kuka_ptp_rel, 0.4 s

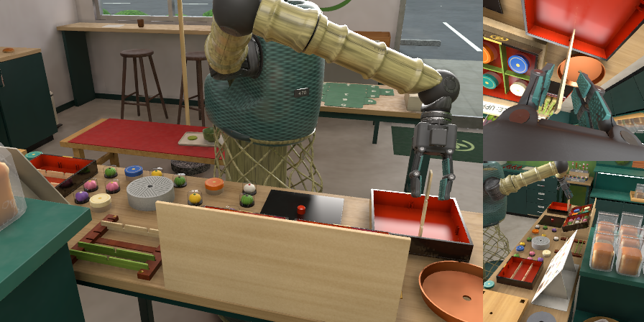R joints 116 22 58 99 -98 -78 -64, 830 -75 1013, 39 -34 -85, 65 76 0, 44. Torso joints 639. Base. Camera 1375 -795 1460, -82 39 -42, 44 90 -1

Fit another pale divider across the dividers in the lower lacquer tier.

PTP_REL {A1 -0.02, A2 -11.53, A3 -11.01, A4 5.02, A5 -20.01, A6 -11.55, A7 19.92}
